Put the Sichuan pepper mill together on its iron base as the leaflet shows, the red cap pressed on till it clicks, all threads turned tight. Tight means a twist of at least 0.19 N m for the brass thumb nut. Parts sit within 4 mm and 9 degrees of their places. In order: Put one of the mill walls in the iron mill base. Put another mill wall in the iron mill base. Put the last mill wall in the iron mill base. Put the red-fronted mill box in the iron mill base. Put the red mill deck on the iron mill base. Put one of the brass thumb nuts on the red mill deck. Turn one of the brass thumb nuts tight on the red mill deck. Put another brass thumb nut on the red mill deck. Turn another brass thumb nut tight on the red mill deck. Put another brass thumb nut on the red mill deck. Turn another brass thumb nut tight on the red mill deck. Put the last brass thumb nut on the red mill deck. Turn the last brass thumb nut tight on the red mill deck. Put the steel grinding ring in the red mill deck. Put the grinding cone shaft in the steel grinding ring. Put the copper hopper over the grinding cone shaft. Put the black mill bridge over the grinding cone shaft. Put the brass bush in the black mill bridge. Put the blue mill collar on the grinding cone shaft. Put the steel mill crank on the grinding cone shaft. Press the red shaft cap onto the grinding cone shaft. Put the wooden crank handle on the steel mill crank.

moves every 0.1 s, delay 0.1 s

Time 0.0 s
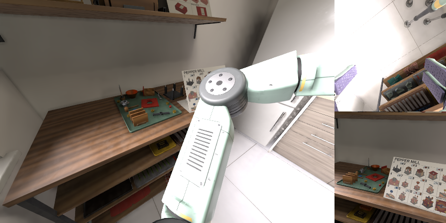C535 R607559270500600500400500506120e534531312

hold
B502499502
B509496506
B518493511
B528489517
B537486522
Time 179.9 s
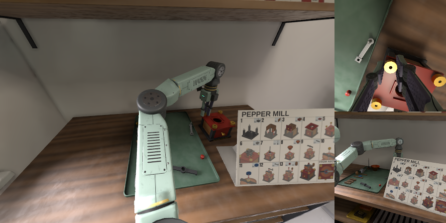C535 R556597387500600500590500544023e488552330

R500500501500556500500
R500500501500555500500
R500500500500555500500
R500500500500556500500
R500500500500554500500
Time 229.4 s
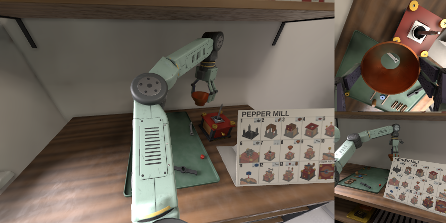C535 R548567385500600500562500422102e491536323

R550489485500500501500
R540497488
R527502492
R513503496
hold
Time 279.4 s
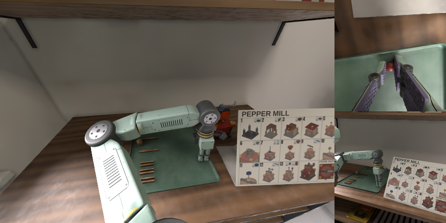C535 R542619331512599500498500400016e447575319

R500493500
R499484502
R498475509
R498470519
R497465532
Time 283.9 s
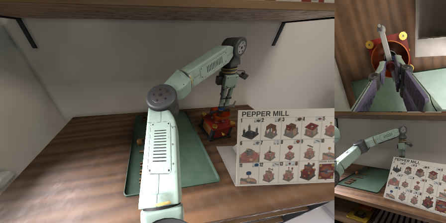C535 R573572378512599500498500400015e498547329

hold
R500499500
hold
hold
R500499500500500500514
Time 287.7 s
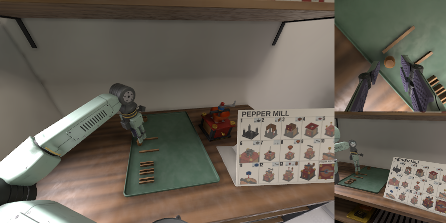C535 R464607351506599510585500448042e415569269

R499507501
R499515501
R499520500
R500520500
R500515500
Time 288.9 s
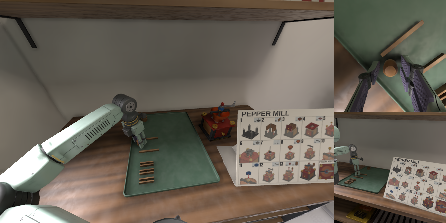C535 R463618351506599510585500448042e414574269

hold
hold
hold
hold
hold
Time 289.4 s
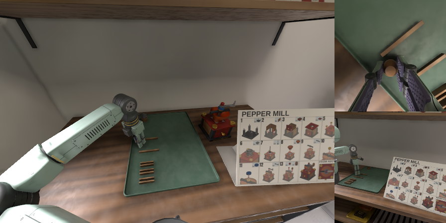C535 R463618351506599510585500448025e414574269

hold
hold
hold
R500494500
R502486500
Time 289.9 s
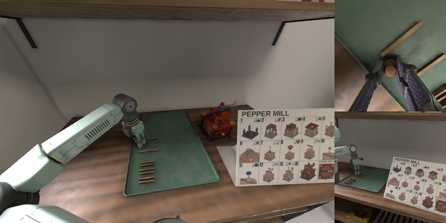C535 R463618351506599510585500448024e414574269

R512478503
R525473506
R541472509500500502500
R552473511
R558472513501500501500
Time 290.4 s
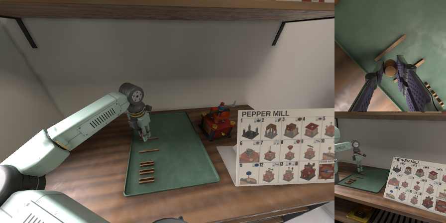C535 R473606353505599510585501448024e418566277

R559472513501500501500
R559473512
R559473512500500501500
R559472513500500501500
R558473513501500501500
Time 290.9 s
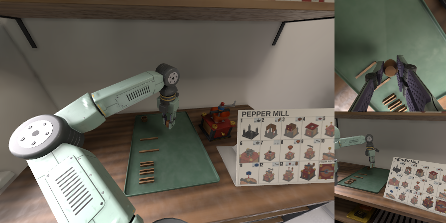C535 R505591360502599510585504448024e435551299

R557474512501500501500
R558473512501501501500
R558472513501501501500e555485527
R559472513501500501500e559497530
R558474512501500502500e561498524
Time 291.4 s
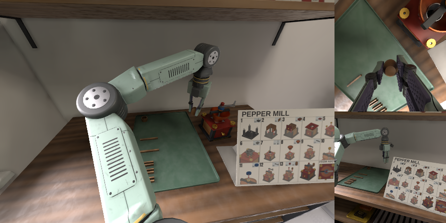C535 R537576367499599510585506448024e463540316

R558476513e565493516
R560481513501500501500
R561490513501500501500
R560498514502500502500
R557502513
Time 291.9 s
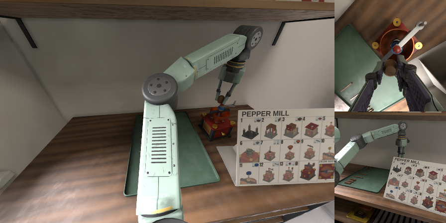C535 R570564374496599510585508448024e500537324

R545505510
R531507508
R514505506
R504502503
hold
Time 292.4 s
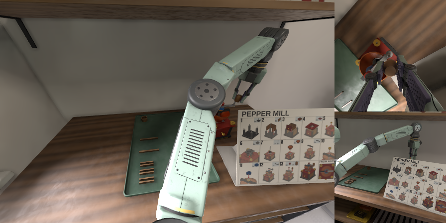C535 R591566378495599511585510448024e527540322

R499501501500500501500
hold
hold
hold
R501500502
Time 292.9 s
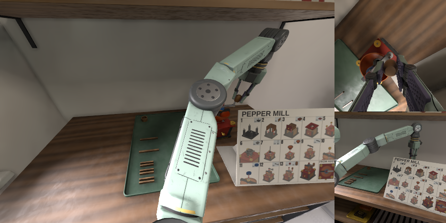C535 R591566378494599511585511448024e527541322

R502500504
R502500505
R502500505
R502500505
R502501504500501500500
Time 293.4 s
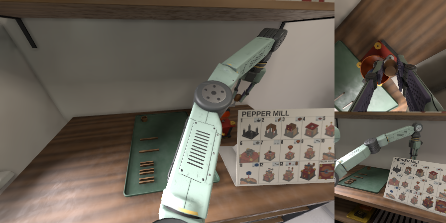C535 R592566381495599511585510448024e531541321

R501502503
R501502502
R500503501
R500505500
R499506500
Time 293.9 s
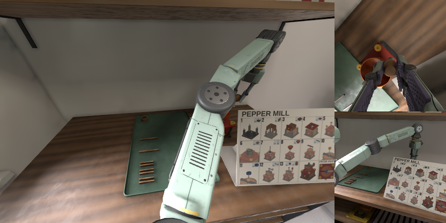C535 R592568382495599511584511447024e533542321

R499505500
R499505500
R500506500
R499506500
R499506500
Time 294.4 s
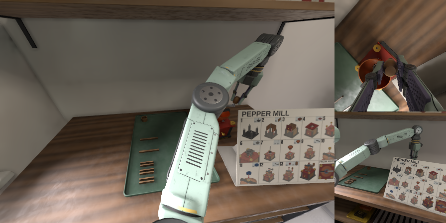C535 R592571382495599511584511447024e530543322

R499505500
R500505500
R500505500
R499505500
R499503500
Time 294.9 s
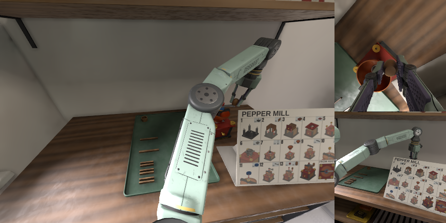C535 R592574382495599511584511447024e527544324

hold
hold
R500501501500500500515
hold
hold
hold
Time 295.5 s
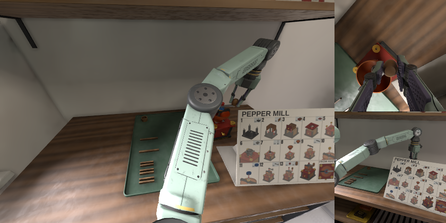C535 R592574382495599511584510447029e527544324

hold
hold
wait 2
R500490498
R500479497
R499473496
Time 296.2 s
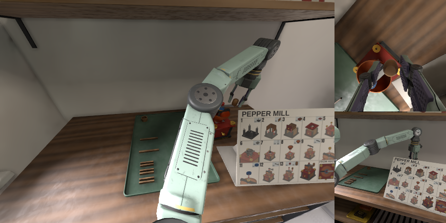C535 R591573382495599511584510447040e527544323

R495473495
R481483494
R467494491
R456499489
R452500487
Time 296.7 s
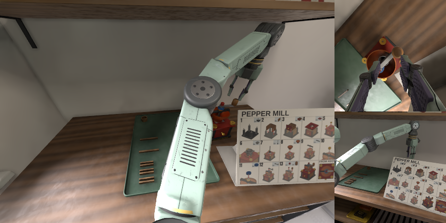C535 R584562378495599512584511447040e520538322

R450500487
R450500487
R450501487
R453501487
R462500490
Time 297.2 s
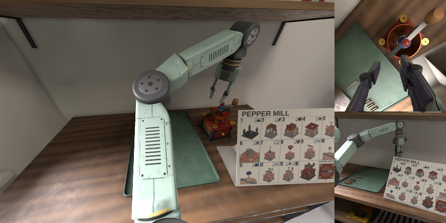C535 R558562372495599512584511447040e488535322

R473500493
R486501496
hold
hold
hold
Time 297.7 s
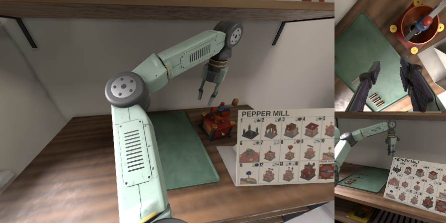C535 R546562368495599512584510447040e476535318

hold
hold
hold
hold
hold
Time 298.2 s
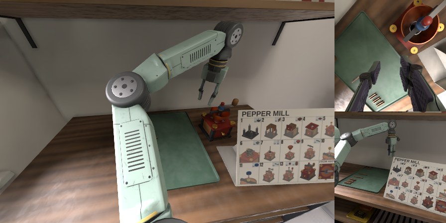C535 R546562368495599511584510447040e476535318

hold
hold
hold
hold
hold
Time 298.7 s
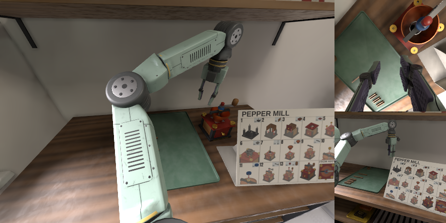C535 R546562368495599511584510447040e476535318

done
